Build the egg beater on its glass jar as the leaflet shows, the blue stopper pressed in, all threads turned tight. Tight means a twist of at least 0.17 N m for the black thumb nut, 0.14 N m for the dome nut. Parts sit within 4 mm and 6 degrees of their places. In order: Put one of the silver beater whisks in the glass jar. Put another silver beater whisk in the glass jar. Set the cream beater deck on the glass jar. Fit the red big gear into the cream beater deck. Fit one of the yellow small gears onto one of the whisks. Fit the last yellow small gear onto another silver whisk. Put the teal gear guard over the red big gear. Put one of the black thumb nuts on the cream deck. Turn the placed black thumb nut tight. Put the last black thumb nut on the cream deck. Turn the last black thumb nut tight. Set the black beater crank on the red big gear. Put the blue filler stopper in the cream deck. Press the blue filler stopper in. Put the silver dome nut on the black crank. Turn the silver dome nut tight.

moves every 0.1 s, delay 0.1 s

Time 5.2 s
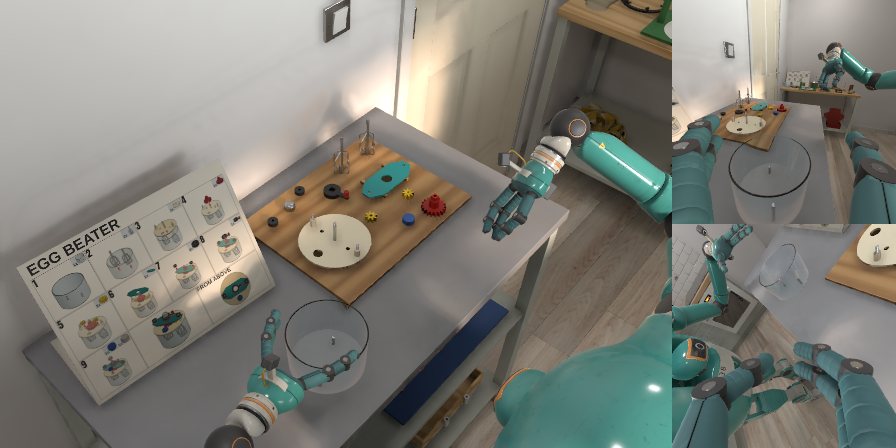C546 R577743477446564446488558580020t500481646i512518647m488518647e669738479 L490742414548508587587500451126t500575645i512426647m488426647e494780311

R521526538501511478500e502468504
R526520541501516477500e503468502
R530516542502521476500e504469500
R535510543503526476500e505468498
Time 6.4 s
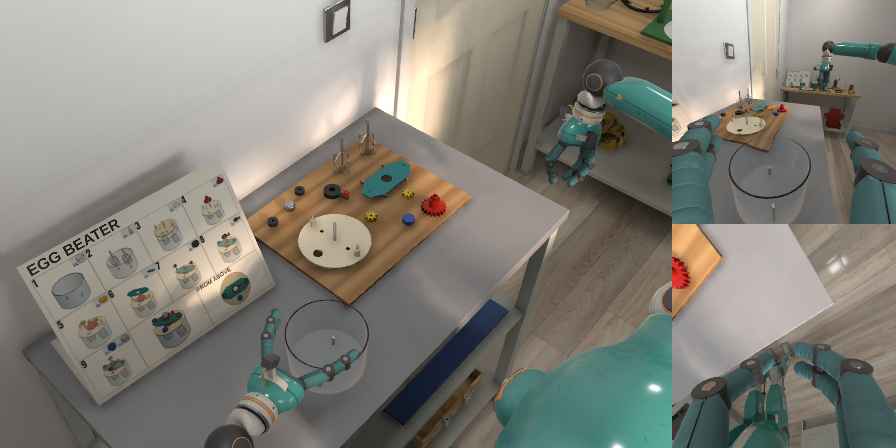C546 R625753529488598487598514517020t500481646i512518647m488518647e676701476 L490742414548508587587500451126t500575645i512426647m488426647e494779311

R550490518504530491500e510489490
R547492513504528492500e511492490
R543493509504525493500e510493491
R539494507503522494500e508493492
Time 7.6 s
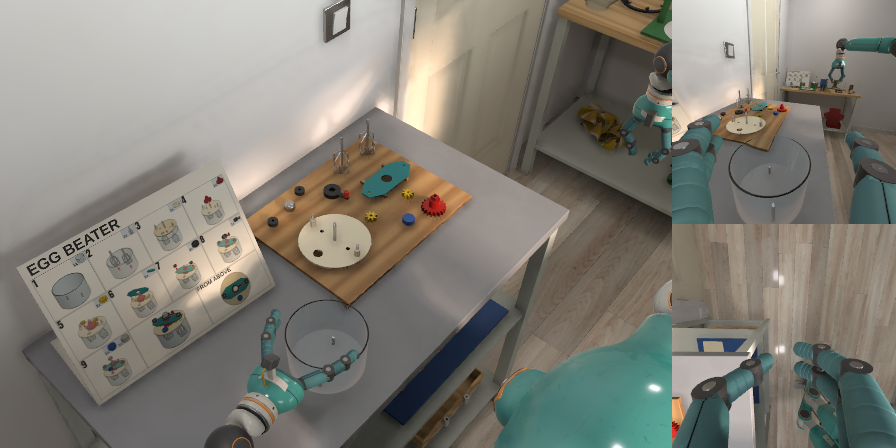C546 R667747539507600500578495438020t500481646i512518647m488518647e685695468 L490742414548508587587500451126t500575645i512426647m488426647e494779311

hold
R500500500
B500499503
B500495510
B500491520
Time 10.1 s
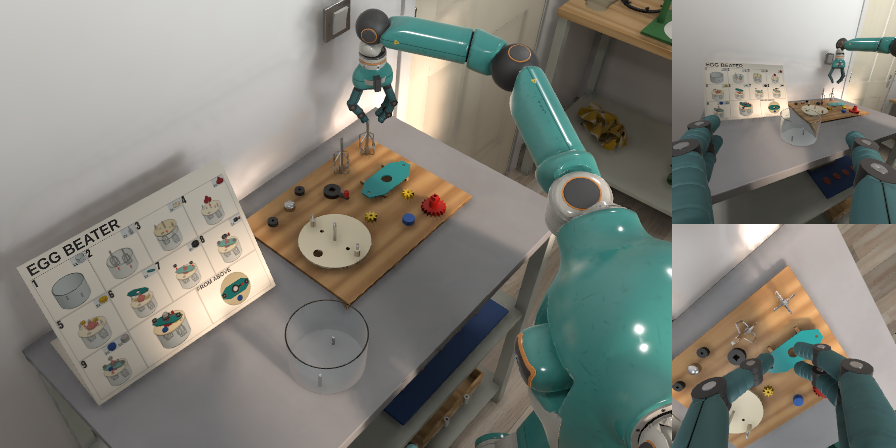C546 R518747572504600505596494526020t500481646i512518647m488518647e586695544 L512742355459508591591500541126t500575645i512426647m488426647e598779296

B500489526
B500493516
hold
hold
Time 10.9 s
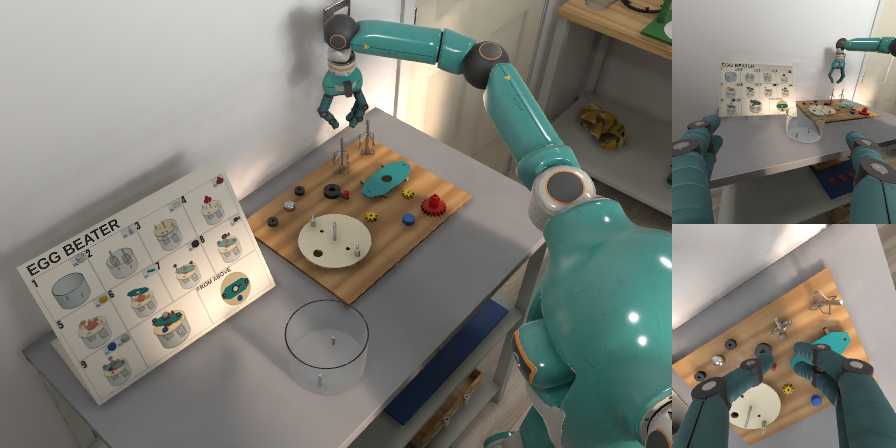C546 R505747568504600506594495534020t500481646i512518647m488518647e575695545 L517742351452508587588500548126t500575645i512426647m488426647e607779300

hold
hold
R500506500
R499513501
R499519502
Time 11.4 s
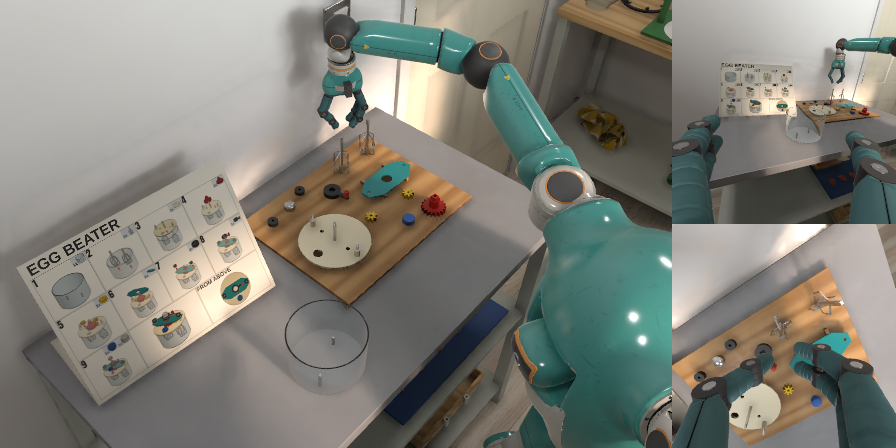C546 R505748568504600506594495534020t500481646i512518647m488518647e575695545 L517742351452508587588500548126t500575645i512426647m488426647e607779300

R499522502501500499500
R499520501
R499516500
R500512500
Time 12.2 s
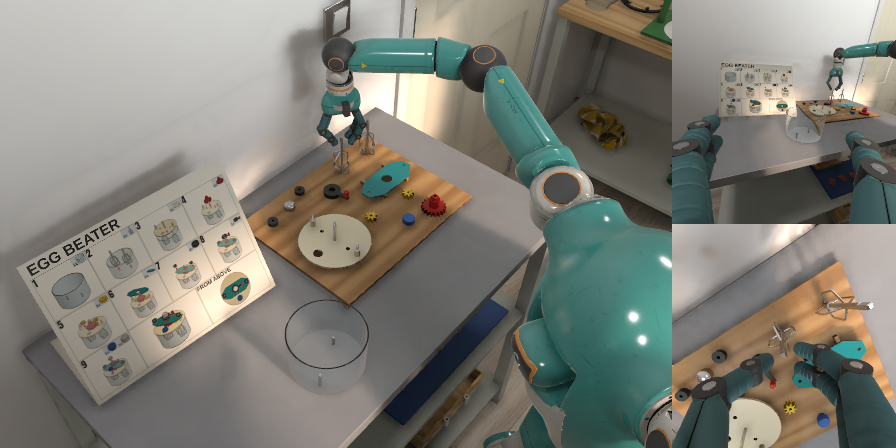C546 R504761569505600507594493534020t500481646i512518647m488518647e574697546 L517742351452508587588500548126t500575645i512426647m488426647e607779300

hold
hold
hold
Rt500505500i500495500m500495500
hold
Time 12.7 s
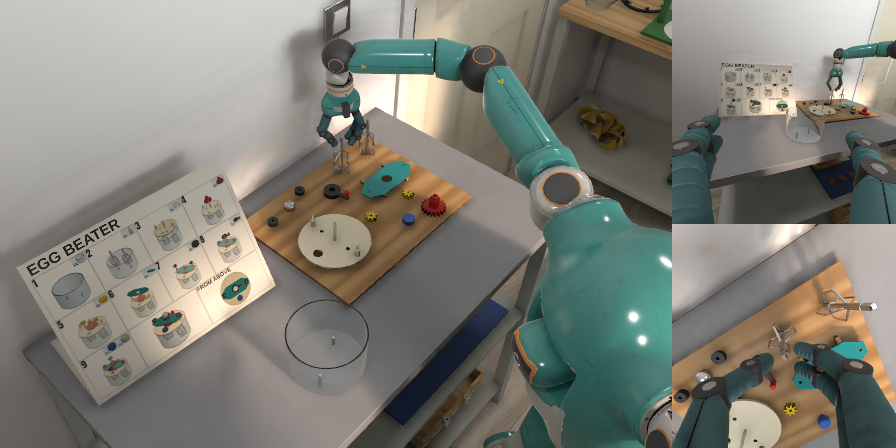C546 R504761569505600507594493534020t500481646i512518647m488518647e574697546 L517742351452508587588500548126t500575645i512426647m488426647e607779300

Rt500505500i500495500m500495500
Rt500505500i500495500m500495500
Rt500505500i500495500m500495500
Rt500505500i500495500m500495500
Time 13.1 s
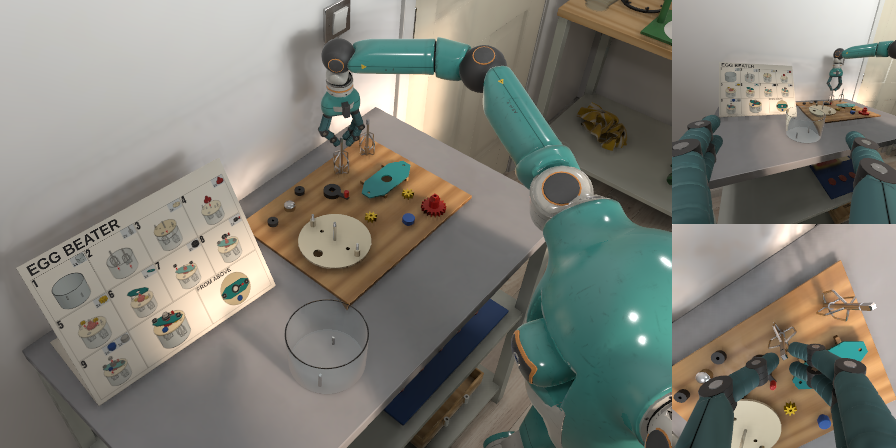C546 R504761569505600507594493534008t500487646i512512647m488512647e574697546 L517742351452508587588500548126t500575645i512426647m488426647e607779300

Rt500505500i500495500m500495500
Rt500505500i500495500m500495500
R500497500t500502499i500498499m500499499
R500491500t500505497i500496498m500497498
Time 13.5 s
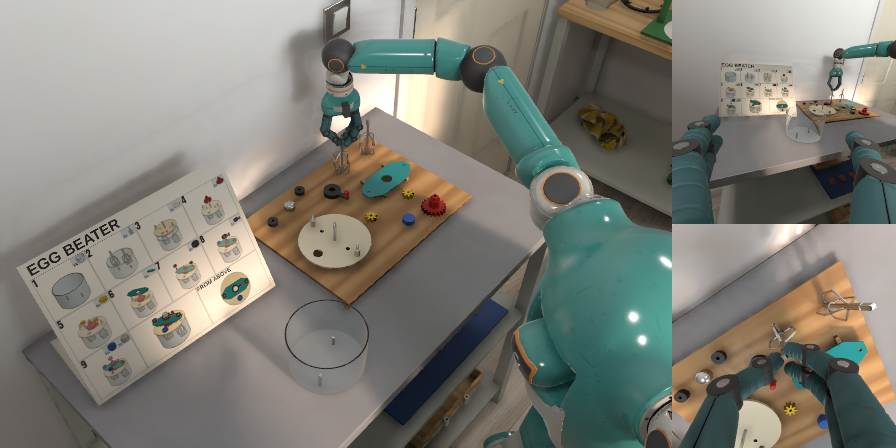C546 R504761569505600507594493534000t500492646i512508647m488507647e574697546 L517742351452508587588500548126t500575645i512426647m488426647e607779300

R500489500t500508495i500493496m500495497
Rt500509495i500492496m500494497
Ri500491496m500495498
hold
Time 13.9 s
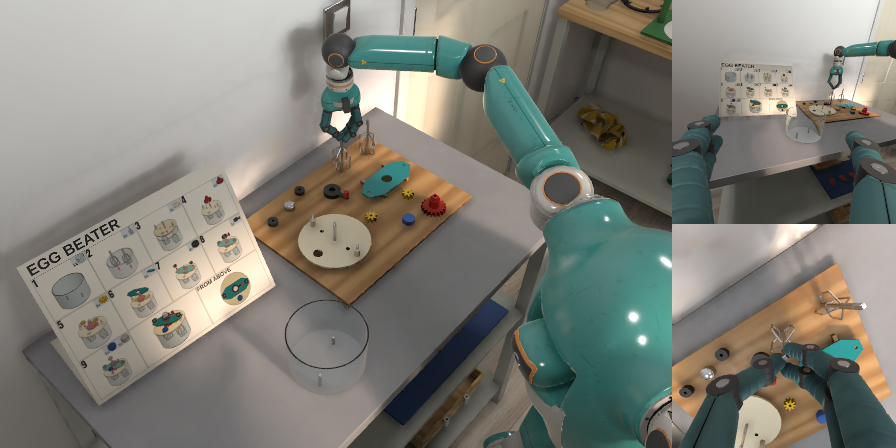C546 R504758569504600507594494534000t500494644i512508646m488503644e574697546 L517742351452508587588500548126t500575645i512426647m488426647e607779300

Rt500507497
R500494497
R500484491
R499475480
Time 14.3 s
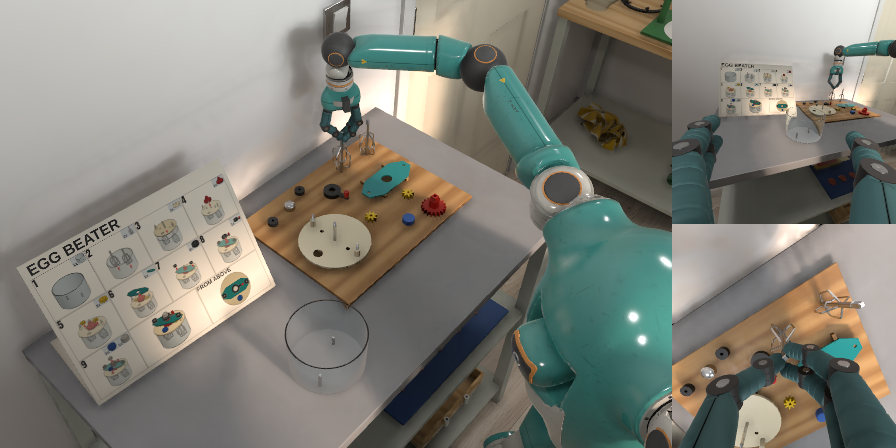C546 R504756568505600507594493533000t500494644i512508646m488503644e574696546 L517742351452508587588500548126t500575645i512426647m488426647e607779300

R497471465
R496474453500499500500
R496481447499497500500
R496487445499496499500
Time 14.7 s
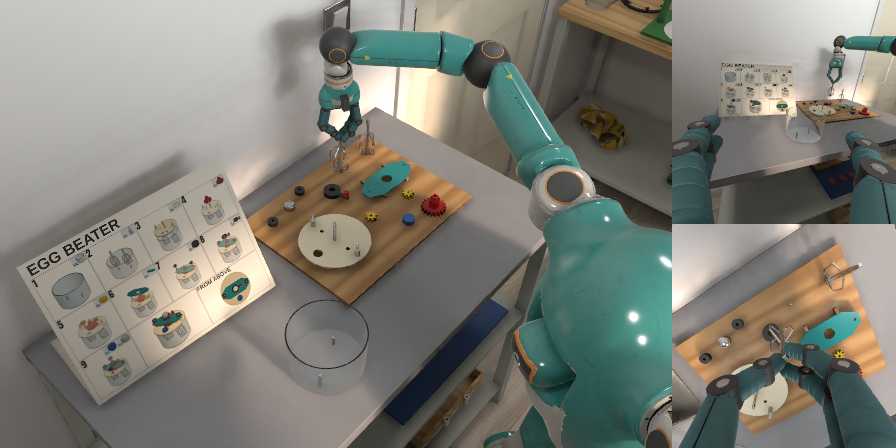C546 R503745552504600507594494535000t500494644i512508646m488503644e575694545 L517742351452508587588500548126t500575645i512426647m488426647e607779300

R496491445500496499500
R496493444500495500500
R496494443500495500500
R496494443500495500500e480497490
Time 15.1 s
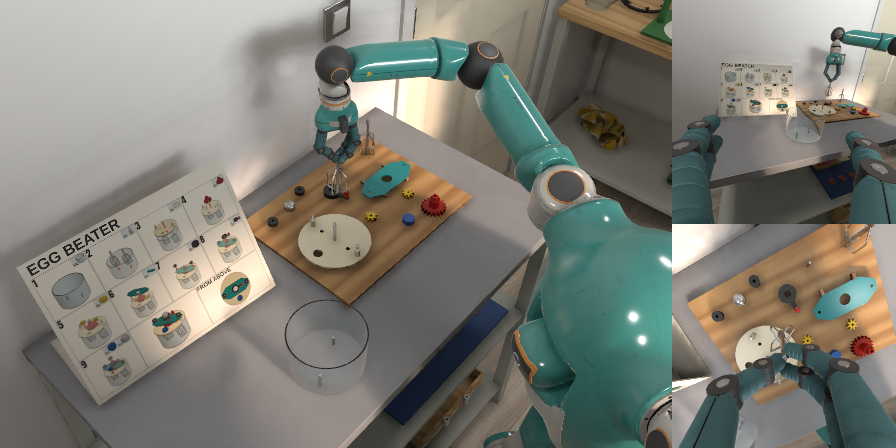C546 R501741528504600508591494541000t500494644i512508646m488503644e571694544 L517742351452508587588500548126t500575645i512426647m488426647e607779300

R495494444499495500500e477496488
R495493444499495500500e475497486
R496494444500495499500e472498483
R496495444500495499500e470498480
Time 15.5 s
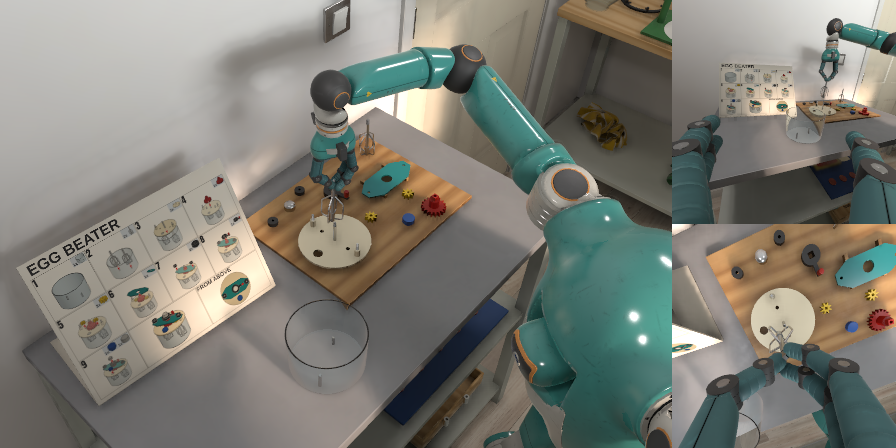C546 R499739504503600508588494548000t500494644i512508646m488503644e562693539 L517742351452508587588500548126t500575645i512426647m488426647e607779300

R495494444500495500500
R495493444499495501500
R496494444500495500500
R496493444500495500500
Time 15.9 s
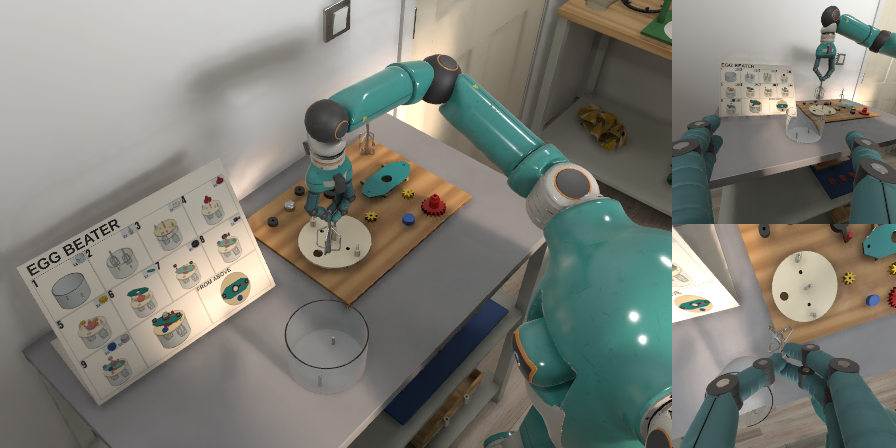C546 R498736480502600508584494554000t500494644i512508646m488503644e549692529 L517742351452508587588500548126t500575645i512426647m488426647e607779300

R496493444500495500500
R496494444499495500500e474493462
R496494444499496500500e477490459
R496497444500496500500e480488456
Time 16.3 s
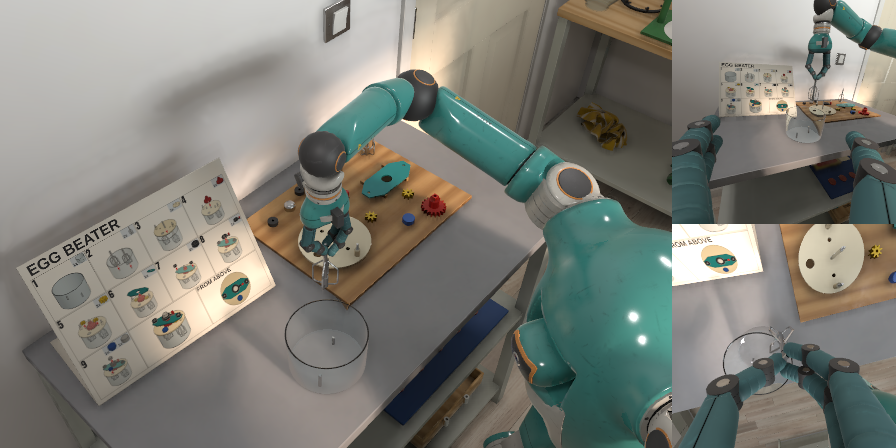C546 R496734455502600508580493560000t500494644i512508646m488503644e536690514 L517742351452508587588500548126t500575645i512426647m488426647e607779300

R496501444500497500500e483489455
R496507450500498500500i500490496
R496509462
R497509473499499501500
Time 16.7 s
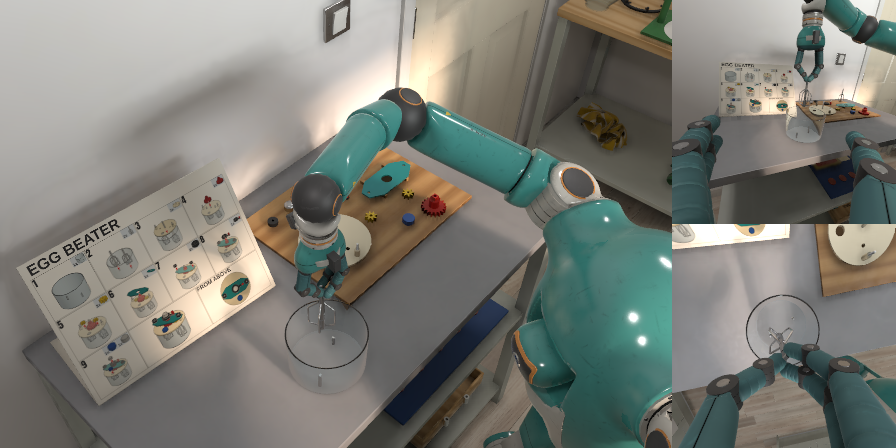C546 R494735433502600509577493563000t500494644i512507646m488503644e528687495 L517742351452508587588500548126t500575645i512426647m488426647e607779300

R499509481
R500506488
R500502495500500500500
hold
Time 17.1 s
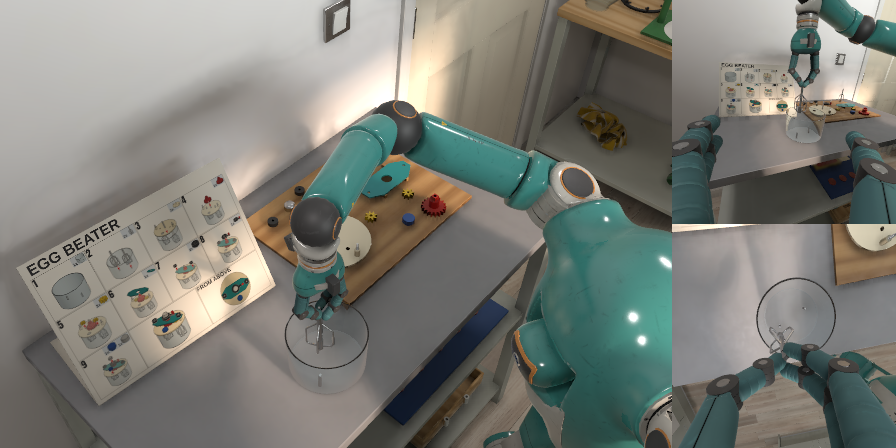C546 R494738425501600508577494564000t500494644i512507646m488503644e526688488 L517742351452508587588500548126t500575645i512426647m488426647e606779300

hold
R500506500501500500500
R500513499
R501520498502501500500
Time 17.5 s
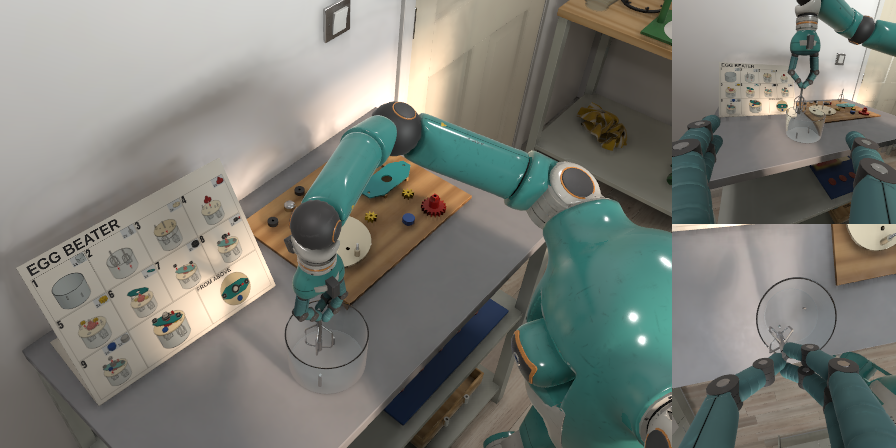C546 R494740425502600509577493563000t500494644i512507646m488503644e526689487 L517742351452508587588500548126t500575645i512426647m488426647e606779300

R501523498
R501523499
R500519500
R500514500
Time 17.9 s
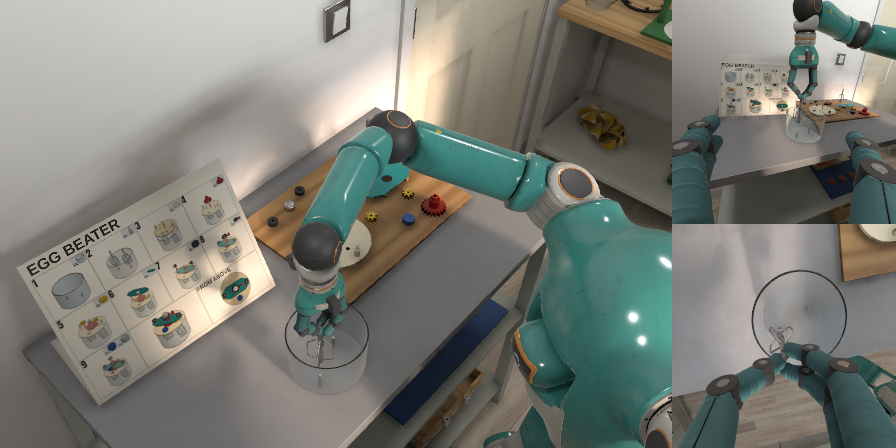C546 R494749425502599511577492563000t500494644i512507646m488503644e524693487 L517742351452508587588500548126t500575645i512426647m488426647e607779300

R500510500t500506498i500490495
R500508500
R500506500
R500505500
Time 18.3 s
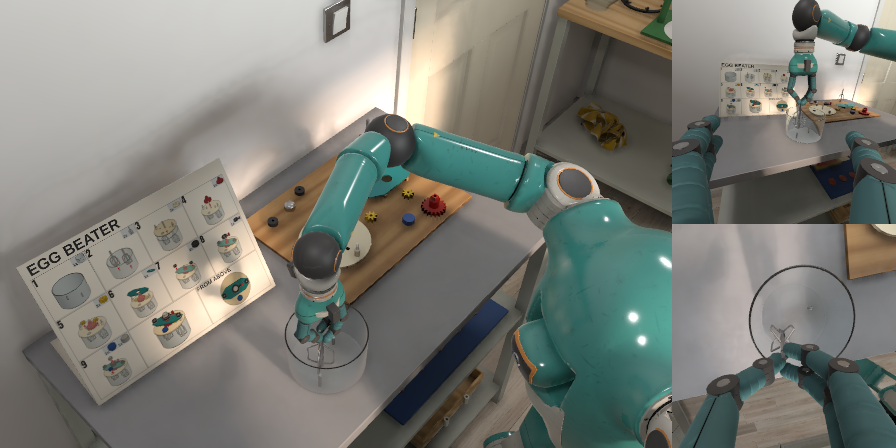C546 R494753425502599511578492563000t500493645i512507646m488503644e524695487 L517742351452508587588500548126t500575645i512426647m488426647e606779300

R500504500
R500503500
R500502500
hold
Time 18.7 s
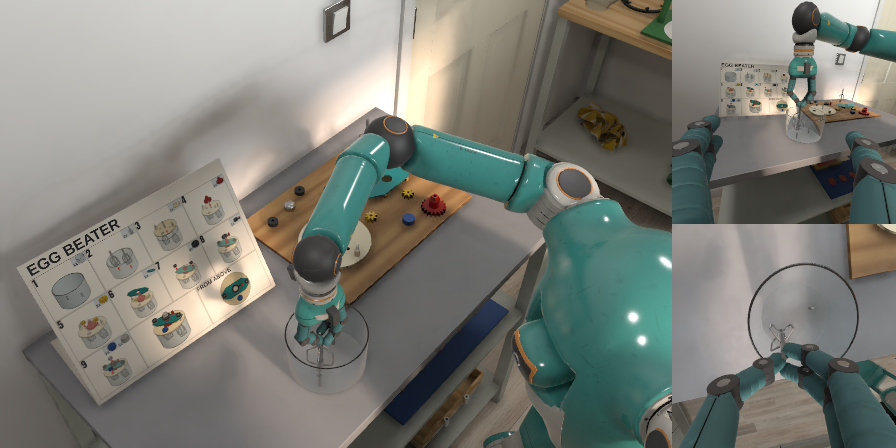C546 R494755425502599511578492563000t500493645i512507646m488503644e523696487 L517742351452508587588500548126t500575645i512426647m488426647e606779300

R500501500
hold
hold
hold
R500500500
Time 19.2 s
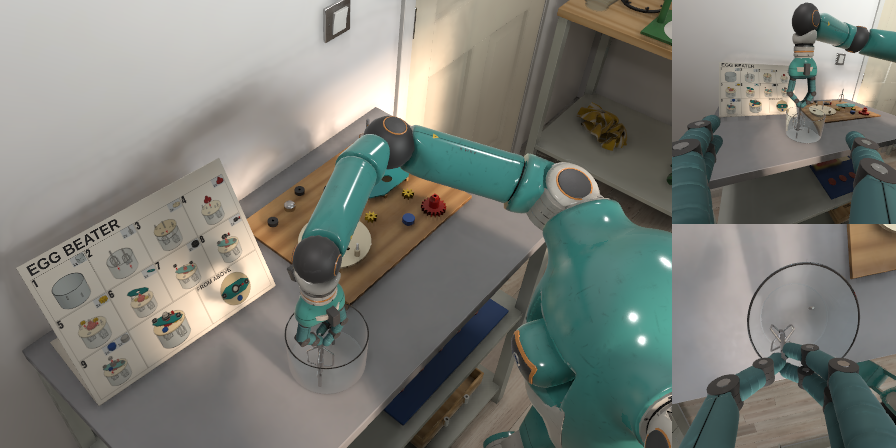C546 R494755425502599511578492563000t500493645i512507646m488503644e523696487 L517742351452508587588500548126t500575645i512426647m488426647e606779300

R500501500
R500501499
R500501499
R500501499
R500502499
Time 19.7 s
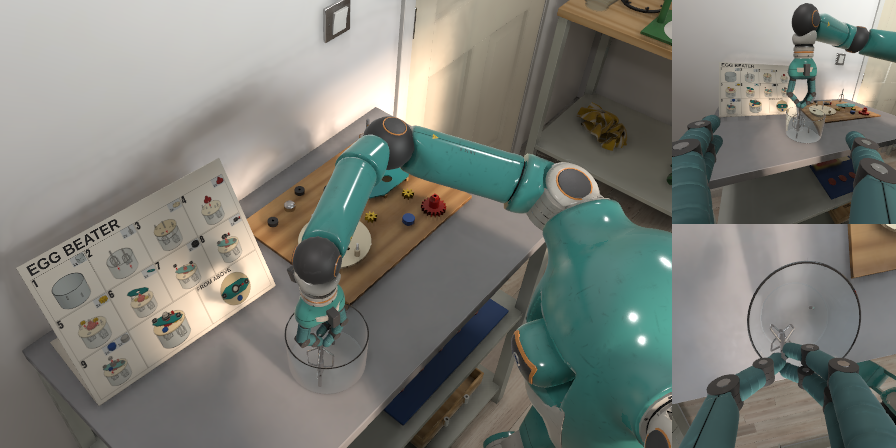C546 R494756425502599511578492563000t500493645i512507646m488503644e523696487 L517742351452508587588500548126t500575645i512426647m488426647e606779300

R500502499
hold
R500501500
R500502500
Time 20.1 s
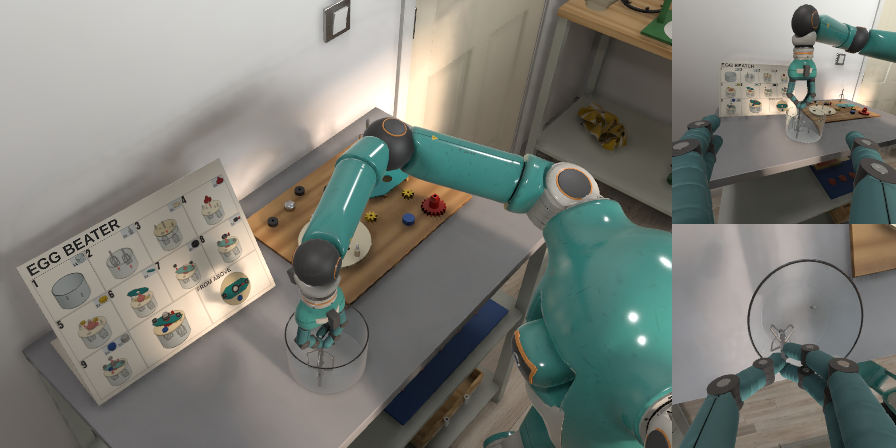C546 R494756424502599511578492563000t500493645i512507646m488503644e523697487 L517742351452508587588500548126t500575645i512426647m488426647e606779300

hold
R500501500
R500501500
R500502500
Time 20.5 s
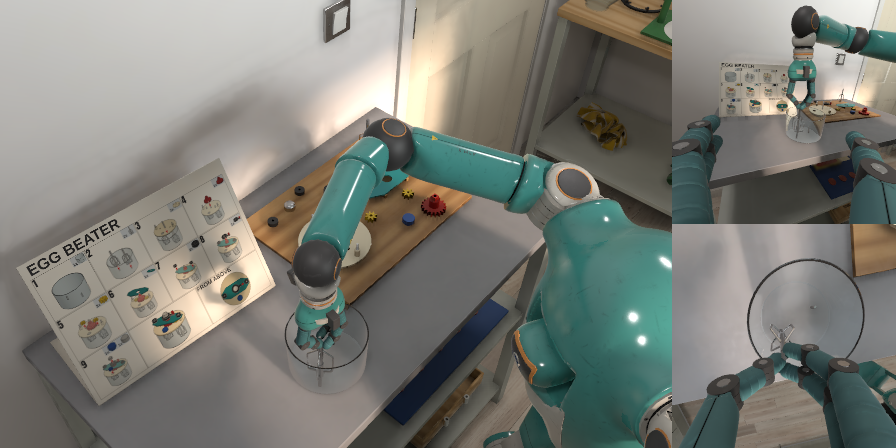C546 R494757424502599511578492563000t500493645i512507646m488503644e523697487 L517742351452508587588500548126t500575645i512426647m488426647e606779300

R500502500
hold
R500501500
R500502500
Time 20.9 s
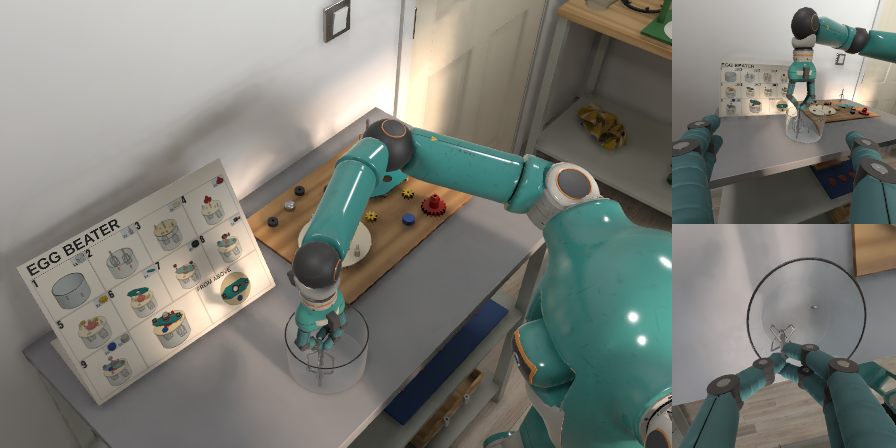C546 R494758424502599511578492563000t500493645i512507646m488503644e523697487 L517742351452508587588500548126t500575645i512426647m488426647e606779300

R500504501
R500504501
R500504501
R500505501
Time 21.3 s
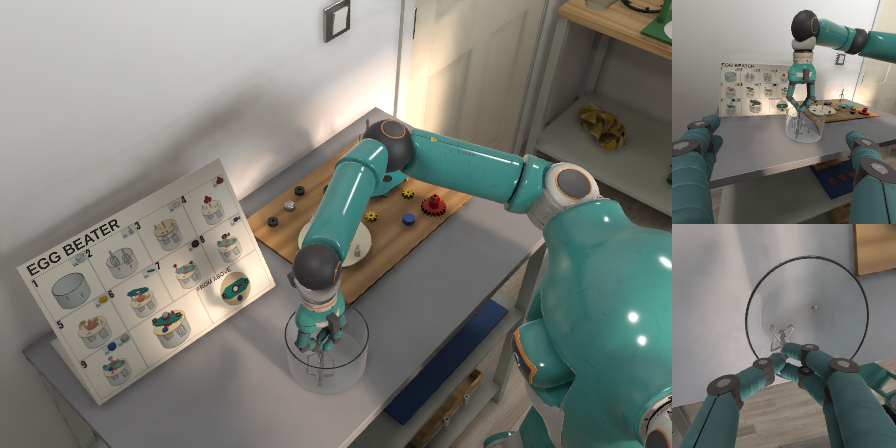C546 R494759425502599511577492563000t500493645i512507646m488503644e523698487 L517742351452508587588500548126t500575645i512426647m488426647e606779300

R499506501
R499506501
R500505500
R500504500
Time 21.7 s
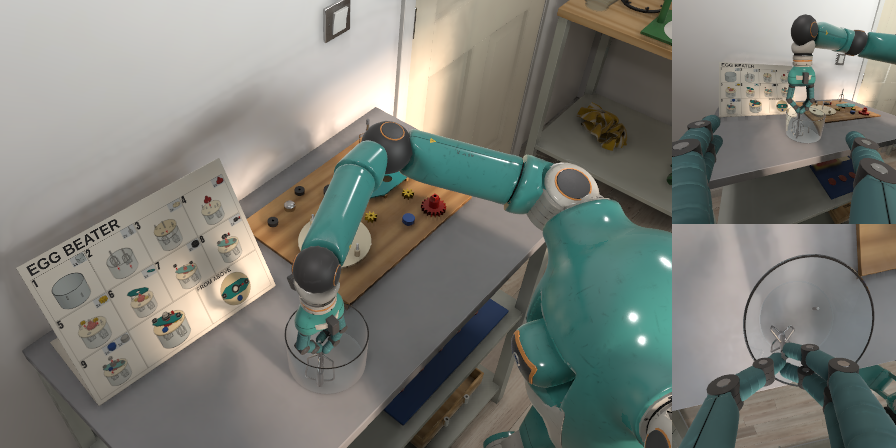C546 R494761425502599511578492563000t500493645i512507646m488503644e523699487 L517742351452508587588500548126t500575645i512426647m488426647e606779300

R500503500
R500502501
hold
R500501500
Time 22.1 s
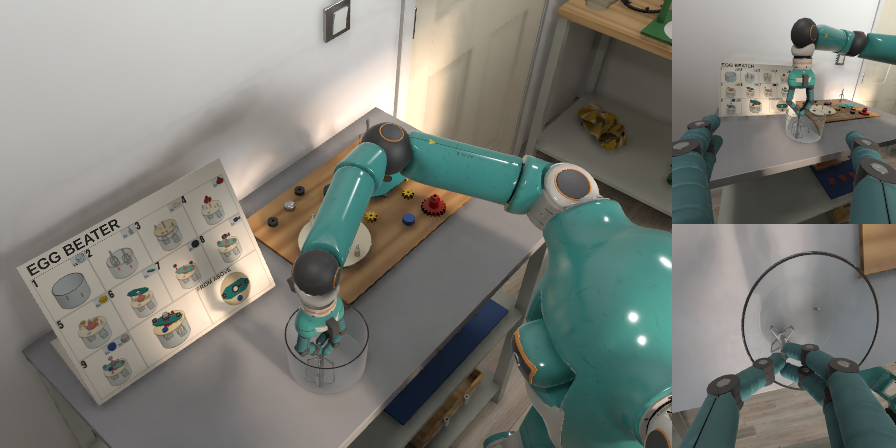C546 R494763425502599511577492563000t500493645i512507646m488503644e523700488 L517742351452508587588500548126t500575645i512426647m488426647e606779300

hold
R500500500
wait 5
Ri500491496
Rt500503499i500496499m500499500
Rt500499500i500501500m500501500
Rt500498500i500502500m500502500
Rt500497500i500503500m500503500
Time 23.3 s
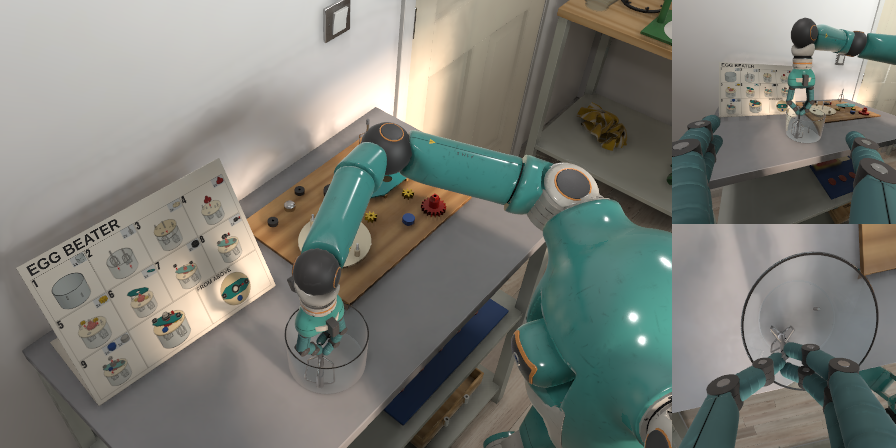C546 R494763425502599511577492563000t500493645i512508647m488503645e523700488 L517742351452508587588500548126t500575645i512426647m488426647e607779300

Rt500496500i500503500m500504500
Rt500491500i500508500m500510501
Ri500506500m500510501
Ri500505500m500509501
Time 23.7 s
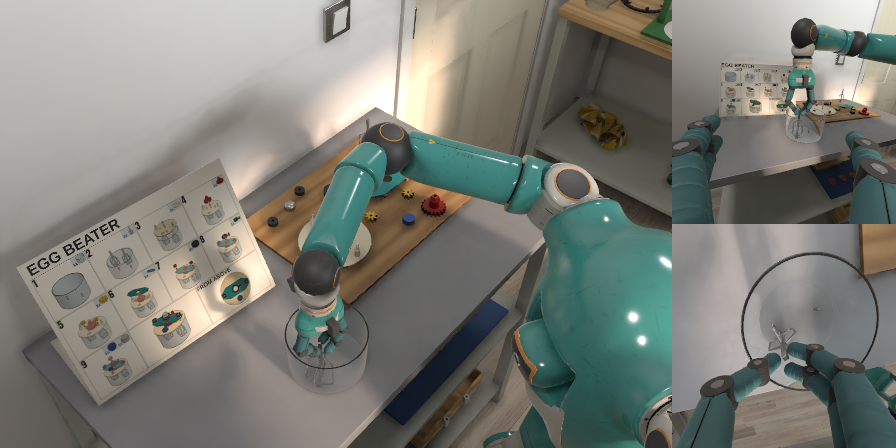C546 R494763425502599511578492563008t500486645i512513646m488509645e523700488 L517742351452508587588500548126t500575645i512426647m488426647e606779300

Rm500505501
Rm500503501
hold
hold
R500487500t500498500i500501500m500502500
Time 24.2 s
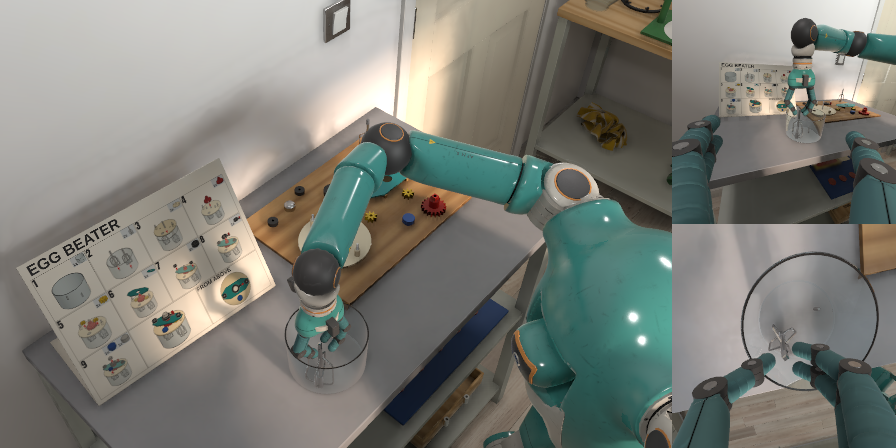C546 R494763425502599511577492563017t500482645i512517647m488516646e523700488 L517742351452508587588500548126t500575645i512426647m488426647e606779300

R500474501
R502464509500501500500
R504464521i500501500
R506476537500502499500
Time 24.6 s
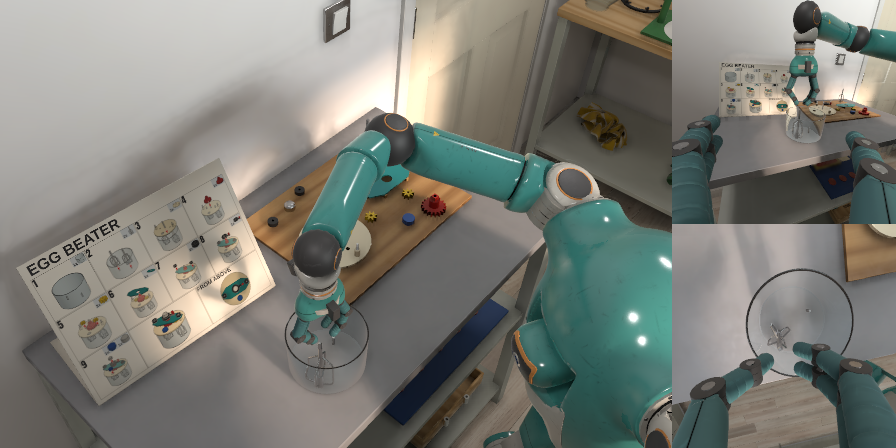C546 R494751428502599511578492562020t500481645i512517647m488518646e524696489 L517742351452508587588500548126t500575645i512426647m488426647e606779300

R508492549500503499500
R509500555500504500500
R509501555500504500500
R509501554500503500500
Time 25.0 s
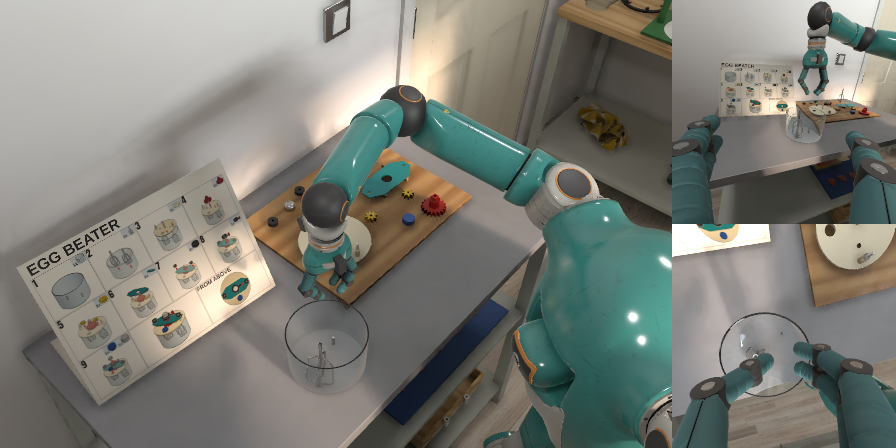C546 R498747449502599510581492558020t500481645i512518647m488518646e531693506 L517742351452508587588500548126t500575645i512426647m488426647e607779300

R509501554500503500500e529498540
R509500554500503499500e531498537
R509500554500503499500e533500535
R509501554500504500500e535500532
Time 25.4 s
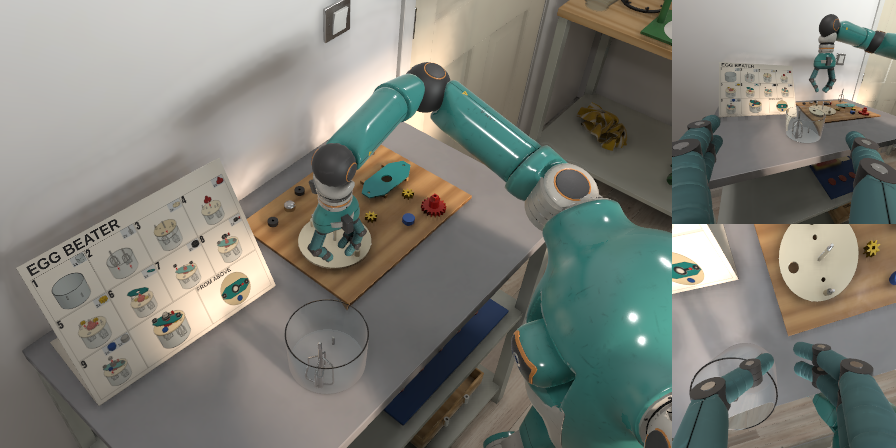C546 R502748472503599510583492555020t500481645i512518647m488518646e543693524 L517742351452508587588500548126t500575645i512426647m488426647e606779300

R509501554500504500500e536500529
R509501554500503500500e536499525
R509501555500503500500
R509500554500503500500
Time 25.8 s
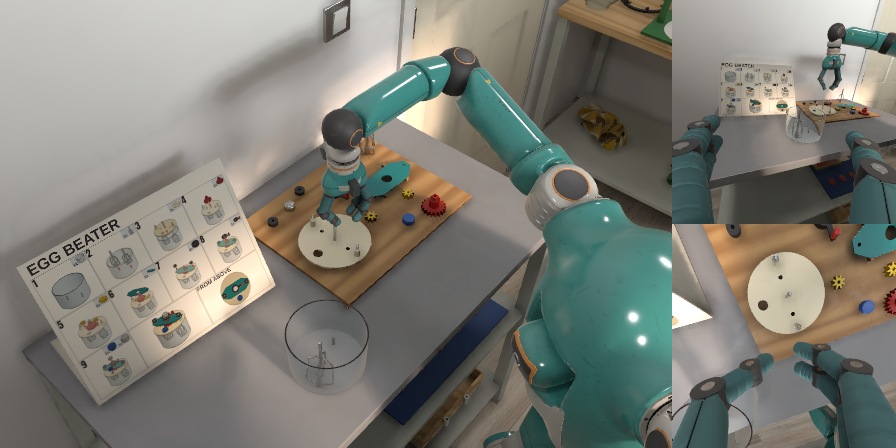C546 R505748495503600509586493550020t500481645i512518647m488518646e559693537 L517742351452508587588500548126t500575645i512426647m488426647e607779300

R509500554500504500500
R509500554500504500500
R509500555500503500500
R509501554501503500500
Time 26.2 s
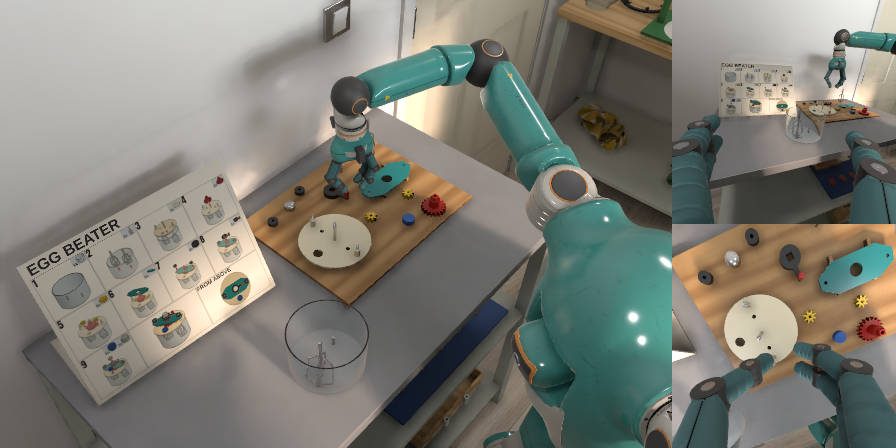C546 R509748519504600508589493546020t500481645i512518647m488518646e574693544 L517742351452508587588500548126t500575645i512426647m488426647e606779300

R509501554501503500500
R509501554500503500500
R509501554500503500500
R508500554500504500500
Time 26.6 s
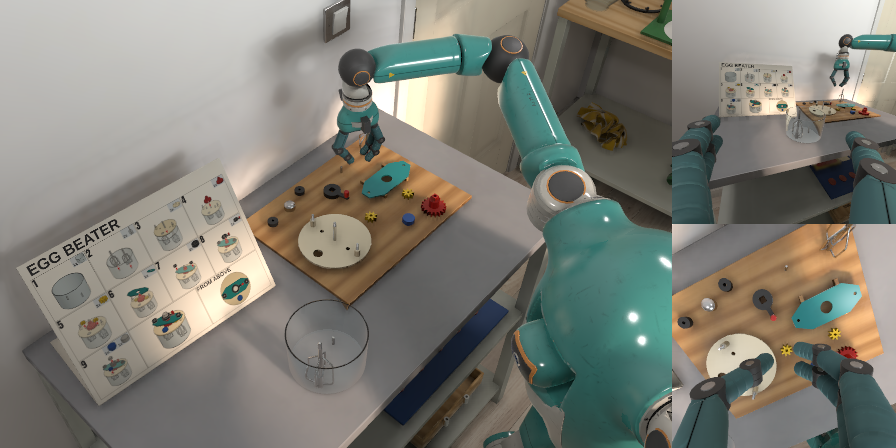C546 R513748542504600508591493542020t500481645i512518647m488518646e584692547 L517742351452508587588500548126t500575645i512426647m488426647e606779300

R508500554500504500500
R509501554500503500500
R509501554500503500500
R509501551501503500500
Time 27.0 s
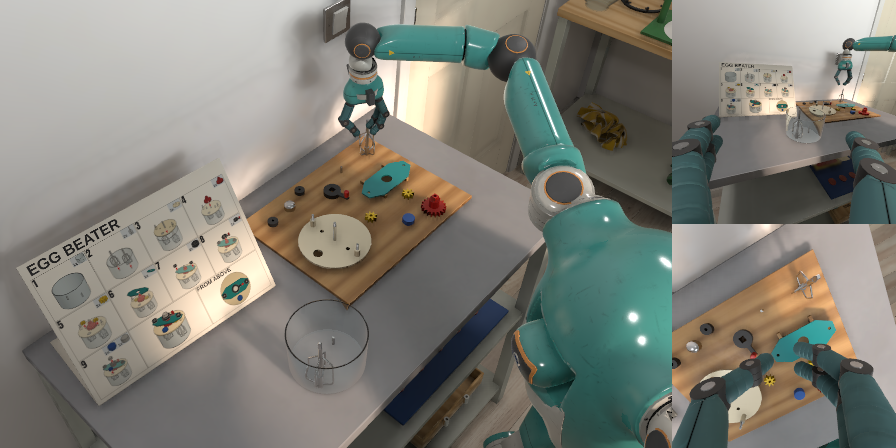C546 R517749566505600507593493537020t500481645i512518647m488518646e588692548 L517742351452508587588500548126t500575645i512426647m488426647e607779300

R508501547501503500500
R506503537
R504506526501501500500
R502510513501501500500
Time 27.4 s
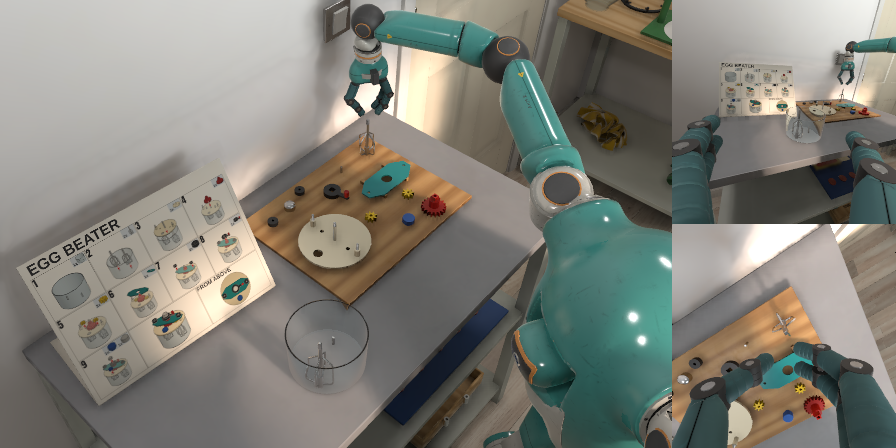C546 R520749583505600506594493534020t500481645i512518647m488518646e585693548 L517742351452508587588500548126t500575645i512426647m488426647e607779300

R501512505
R500508501
hold
hold
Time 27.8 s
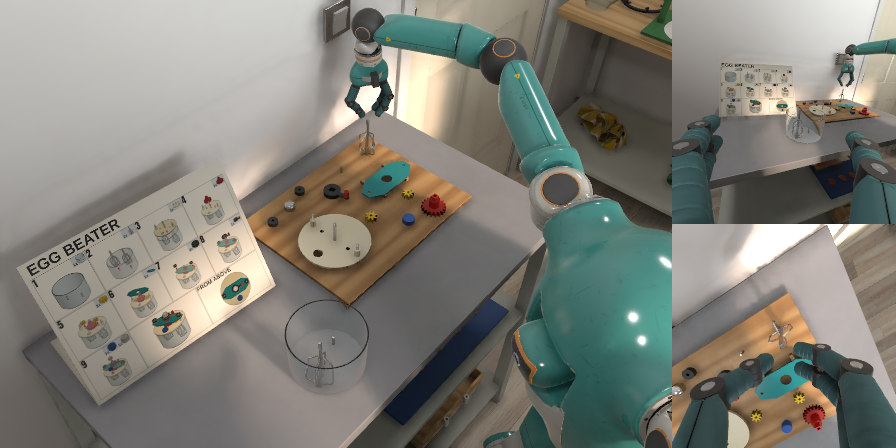C546 R520753586506600507594492533020t500481645i512518647m488518646e584694548 L517742351452508587588500548126t500575645i512426647m488426647e606779299

hold
R499504500
R499508500499500501500
R499513500
R500515500
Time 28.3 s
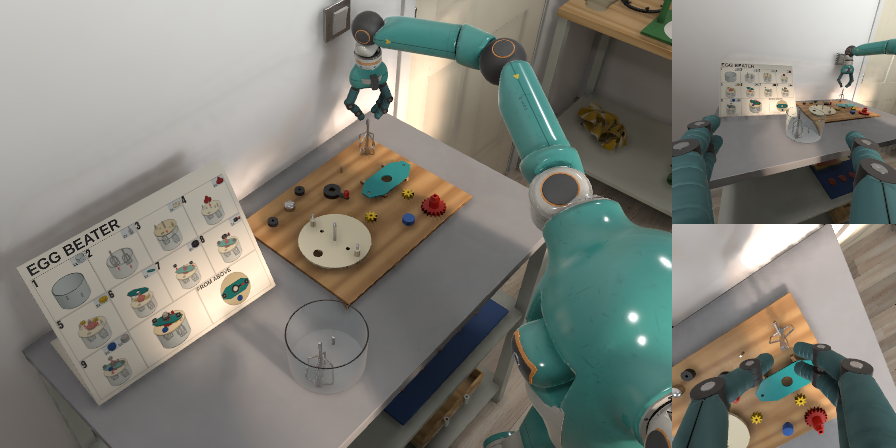C546 R520756586505600506594493533020t500481645i512518647m488518646e584694548 L517742351452508587588500548126t500575645i512426647m488426647e606779299

R500513500
R500508500
R500504500
R500503500
